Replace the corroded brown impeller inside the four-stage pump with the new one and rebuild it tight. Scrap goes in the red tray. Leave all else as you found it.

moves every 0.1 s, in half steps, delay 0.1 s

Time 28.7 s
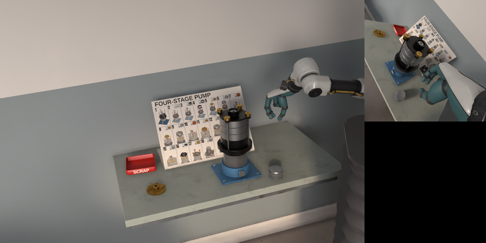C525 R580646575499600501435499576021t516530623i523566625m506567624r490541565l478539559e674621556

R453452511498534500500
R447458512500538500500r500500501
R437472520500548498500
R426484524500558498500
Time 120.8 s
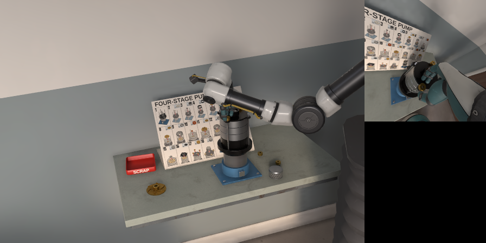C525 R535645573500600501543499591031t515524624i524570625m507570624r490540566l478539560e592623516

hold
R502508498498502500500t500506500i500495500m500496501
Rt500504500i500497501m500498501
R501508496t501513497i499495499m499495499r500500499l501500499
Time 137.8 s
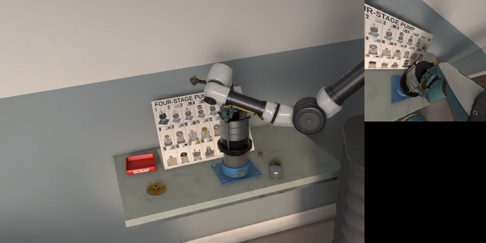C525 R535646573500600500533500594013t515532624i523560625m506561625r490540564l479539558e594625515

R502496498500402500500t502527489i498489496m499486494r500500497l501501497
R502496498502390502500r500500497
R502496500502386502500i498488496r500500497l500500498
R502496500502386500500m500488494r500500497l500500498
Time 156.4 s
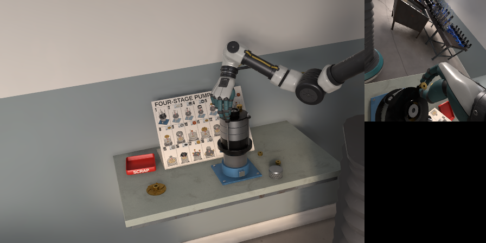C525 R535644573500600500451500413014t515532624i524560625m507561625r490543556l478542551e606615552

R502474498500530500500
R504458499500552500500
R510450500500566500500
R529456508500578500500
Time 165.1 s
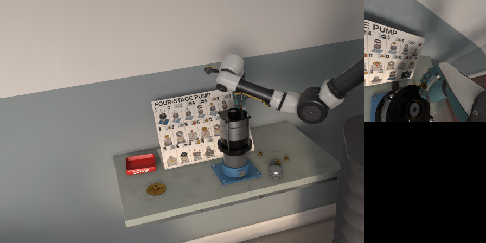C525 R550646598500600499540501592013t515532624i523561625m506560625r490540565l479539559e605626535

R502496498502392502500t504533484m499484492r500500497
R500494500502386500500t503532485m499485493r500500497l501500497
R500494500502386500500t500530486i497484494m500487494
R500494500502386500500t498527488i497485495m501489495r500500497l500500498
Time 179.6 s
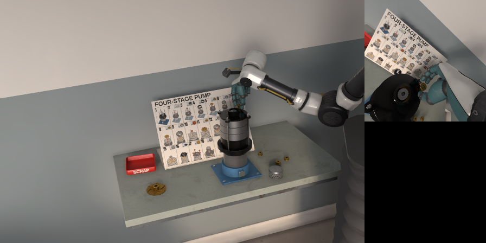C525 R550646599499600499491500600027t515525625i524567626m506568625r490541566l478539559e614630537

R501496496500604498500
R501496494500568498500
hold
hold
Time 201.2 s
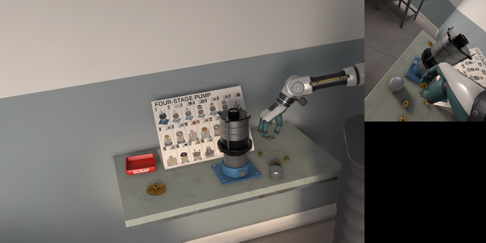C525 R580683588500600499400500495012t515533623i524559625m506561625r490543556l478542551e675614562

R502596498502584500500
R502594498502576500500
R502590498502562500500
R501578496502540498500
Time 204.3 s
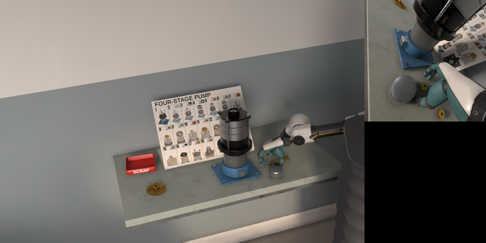C525 R580713588500600500414500551055t515511625i524582625m506581625r490541564l478540557e665638535

R498492498t500503500
R498474498500502500500i500499500l500500502
R498450500t500501500
R494420499500506500500
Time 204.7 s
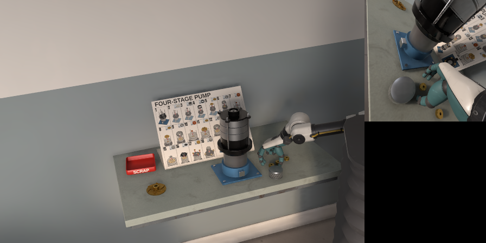C525 R580708588500600500414500552052t515514624i524580625m506581625r490540566l478540559e667637536

R490394498500512500500t500499500
R486374497500516500500l501499501
R484366497500518500500
R484364497498518500500
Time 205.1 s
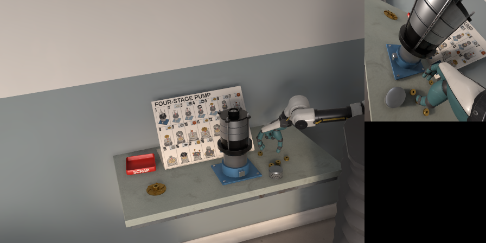C525 R578686588499600500420499560052t515513624i524580625m506581625r490540566l479539560e672631544

R484364497498518500500
R484364499500518500500
R482364499500518500500
R480364496500518498500
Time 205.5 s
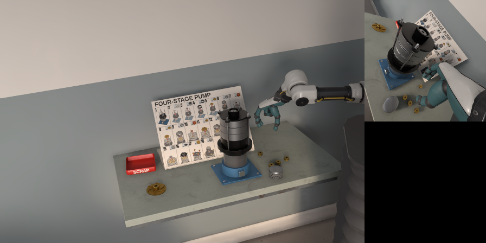C525 R575660588499600500428499569052t515513624i524580625m506581625r490540566l479539560e673620557

R474368497500518498500
R460386496500518500500
R446406496500518500500
R430432493498518500500
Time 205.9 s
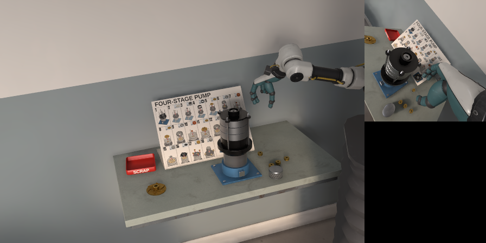C525 R569637588499600500437499578052t515513624i524580625m506581625r490540566l479539560e658622560

R418454490500516498500
R412474491500514498500
R408490490500514498500
R406506492500516498500
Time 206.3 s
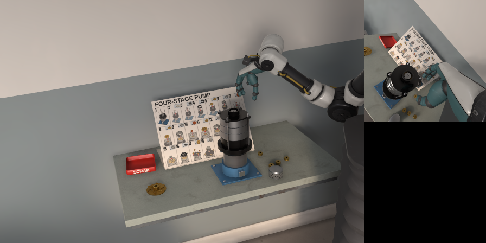C525 R552631587499600499446500584052t515513624i524580625m506581625r490540566l479539560e624632543

R428526492502514498500
R462538495
R493536497502504500500
hold
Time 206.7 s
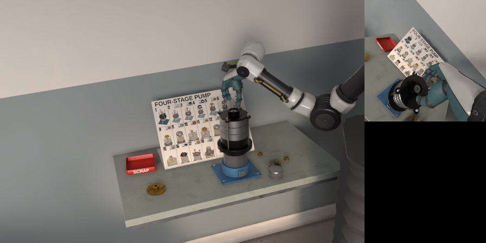C525 R542637586500600500451500587052t515513624i524580625m506581625r490540566l479539560e614632534

hold
hold
hold
hold
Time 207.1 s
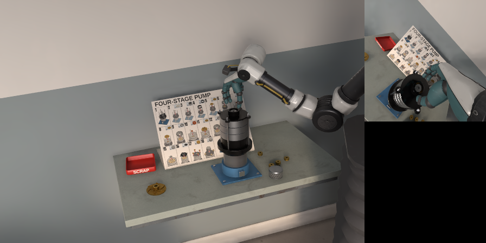C525 R542638586500600500451500587052t515513624i524580625m506581625r490540566l479539560e614632533

hold
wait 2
R504514499
R504530499
R504540499500502500500
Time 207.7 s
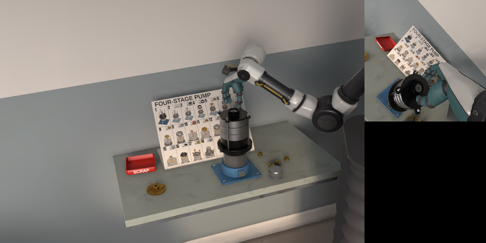C525 R543640586500600500451500587052t515513624i524580625m506581625r490540566l479539560e616633533

R502534498
R500520498
hold
hold
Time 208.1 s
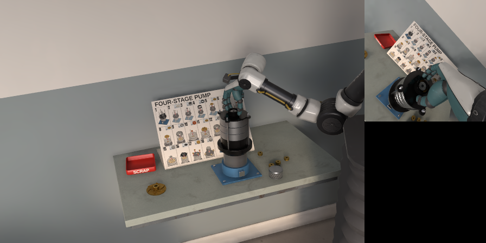C525 R543646586500600500452500588052t515513624i524580625m506581625r490540566l479539560e618635532

hold
Rt500505500i500495500m501496500
hold
Rt500505500i500495500m500496501
Rt500504500i500495500m500496501
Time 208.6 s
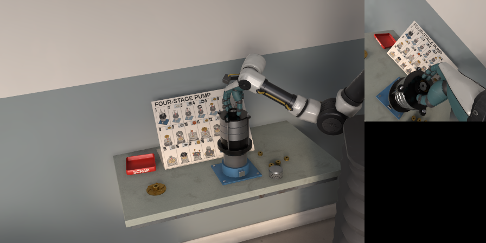C525 R543646586500600500452500588044t515517624i524576625m507577625r490540566l479539560e618635532

Rt500504500i500495500m500496500
Rt500504500i500495500m500494500
Rt500499500i499500500m500494500
Rm500498500
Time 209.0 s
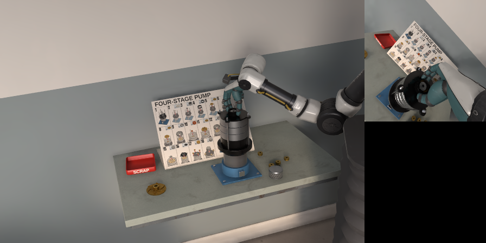C525 R543646586500600500452500588039t515518625i524573626m506572626r490540566l479539560e618635532

Rt501514497i499492498m500495498r500500499l500500499
Rt502525494i499487497m499490496r500500497l500500497
R503492496t501523494l501500497
R503480496t502525493i499487497m500489496r500500497
R503466496t502526493i498485497m500488496r500500497l501501497
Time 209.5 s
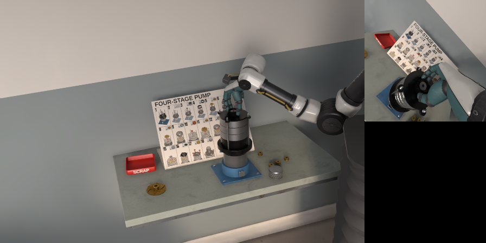C525 R543645586500600500452500588036t515521624i524572625m506572625r490540563l479539557e618635532

R500454498t503529491i498484496m500486495
R500456498t503532489i497482495m500484494r500500497
R500470498t503534488i497481495r500500497l500500498
R503484496l500500498
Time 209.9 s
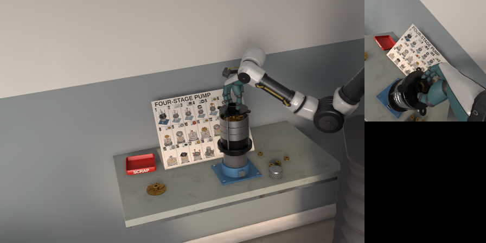C525 R543639586500600500452500588035t515521624i524572625m506571625r490540560l479540554e615633534

Rr500501497l500500498
hold
R500490498
R504474501r499501499l500501499
R511458506
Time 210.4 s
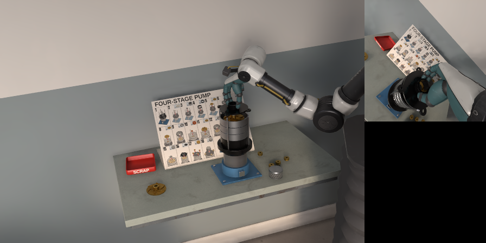C525 R543639586500600500452500588035t515522624i524572625m506571625r491541557l479540552e615633534

R535456531
R562470559r500502499l500501499
R586486584
R594496594
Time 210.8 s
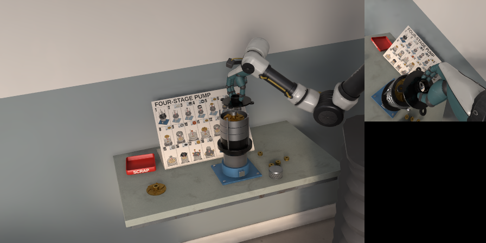C525 R551633594500600500452500588035t515522624i524572625m506571625r490542556l478541551e627629548

R593502589
R584504580
R578516572
R575538574
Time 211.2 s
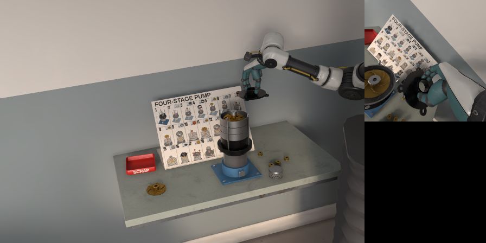C525 R568635612500600500452500588035t515522624i524572625m506571625r490543556l478542551e656611569

R568570568
R554596555
R539616540
R529624530
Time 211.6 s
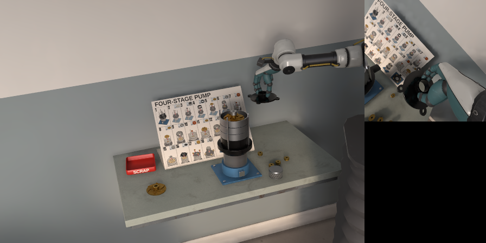C525 R580651624500600499452501588035t515522624i524572625m506571625r490543556l478542551e669602572

R524626525
R524626523
R524628523
R524630523
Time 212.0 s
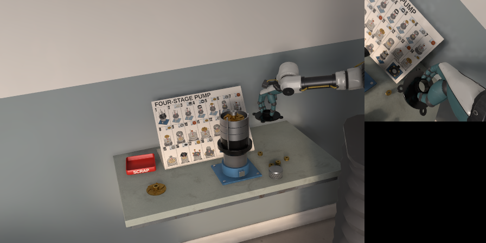C525 R586676630500600499452501588035t515522624i524572625m506571625r490543556l478542551e663619561

R521622518
R517614516
R509592508
R502566500
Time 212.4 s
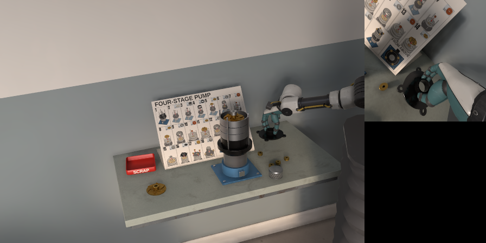C525 R590701634500600499452501588035t515522624i524572625m506571625r490543556l478542551e651628554

R497540495
R497522495
R499510496
hold
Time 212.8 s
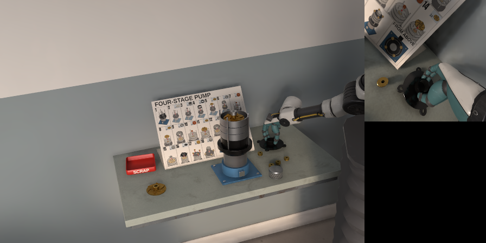C525 R590710634500600500452500588035t515522624i524572625m506571625r490543556l478542551e645629552

hold
hold
R500496498t502518496i499490498m500492498
Rt500499500i500499500m500499500
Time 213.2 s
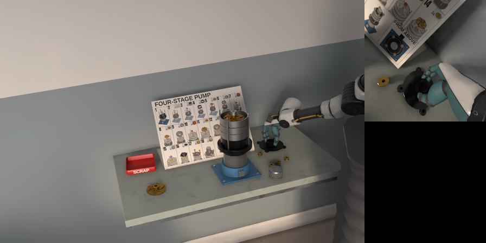C525 R590710634500600500452500588035t515522624i524572625m506571625r490543556l478542551e644629552

Rt500498500i500502500m500502500
R501496496t500496500i500504500m500504500
Rt500492500i499509500m500509500r500499502l500499501
Rt500492500i500509500m500509500r500496504l501498505
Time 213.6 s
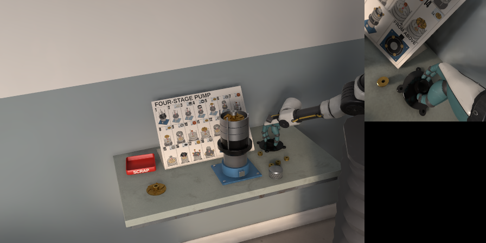C525 R590710634500600500452500588042t515518624i524575626m506574625r490543556l478542551e644629552

Rt500496500i500504500m500505500r500499505l500499504
Rm500501500r500499503l501498504
R501490496i500498500r500501505l500499504
R501476496t500501500l501499504
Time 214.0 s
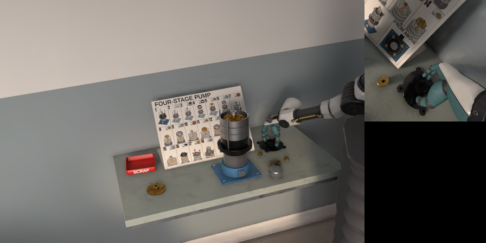C525 R590710634500600500452500588054t515512624i524581626m506581625r490541561l478539555e644629552

R500466498l500501503
R500462498r500500502l500500502
R501468496l500500501
Rr500499501
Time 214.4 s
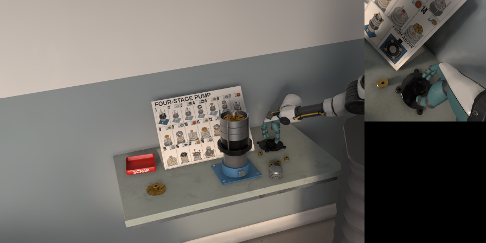C525 R590705634500600500452500588053t515513624i524580626m506581625r490541565l478539559e650628553

Rr500499501
hold
R498496498
hold
hold
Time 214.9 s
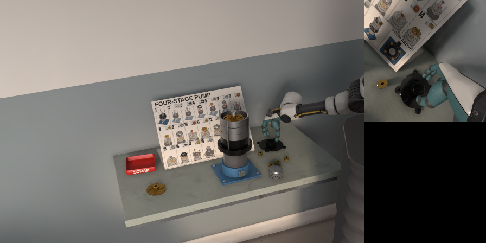C525 R590703634500600500452500588053t515513624i524580626m506581625r490540566l478539559e650628554

R493482493500504500500t500505500i500495500m500495500
R487464485500508500500
R477438473502516500500t500505500i500495500m500495500
R468418465500522500500t500504500i500495500m500495500
R461400458500526500500t500504500m500495500
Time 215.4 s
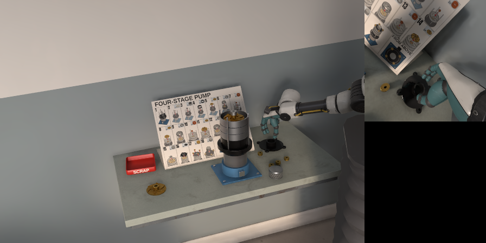C525 R587696631500600500459500591043t515518624i524575626m506576625r490540566l478539559e655628554

R458390455500528500500t500504500m500497500
R455384450500530500500t500504499i500497499m500498499
R452384452498530500500t501513497i499493498m500494498r500500498l501501498
R452386452498530500500t500501500i499500500m501500500r499500500l501500500
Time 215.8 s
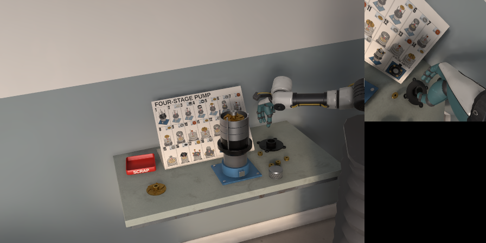C525 R579675623499600501477499597033t515522624i524571625m506571625r490540566l478539559e653628554

R452386452498530498500i500502501m500501501r500500501
R453386450500530498500r500500501
R451388450500530500500
R444398442498532500500
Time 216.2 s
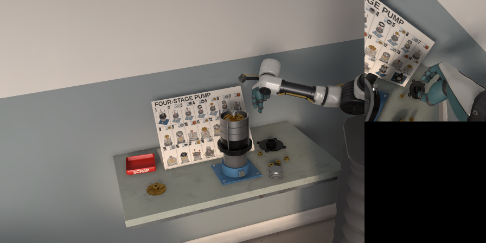C525 R570653614499600501498499600033t515523624i524571626m506571625r490540566l479539559e637629551

R436410433498532500500t500499500
R424436420498532498500
R417458413500532498500
R415478412500530498500
